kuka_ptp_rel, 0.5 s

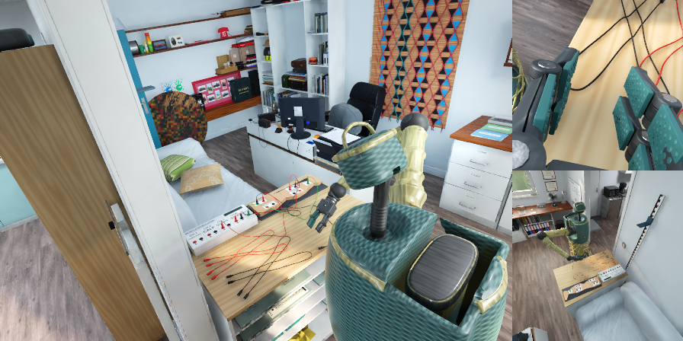R joints 150 59 -4 129 9 -36 53, 499 -257 945, 2 86 -52, 100 -2 2, 44. Torso joints 651. Base. Camera -257 654 1954, 69 -54 -48, -66 -74 -13

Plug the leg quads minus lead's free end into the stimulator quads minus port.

PTP_REL {A1 -4.36, A2 11.67, A3 -5.82, A4 1.11, A5 12.17, A6 1.43, A7 -19.27}
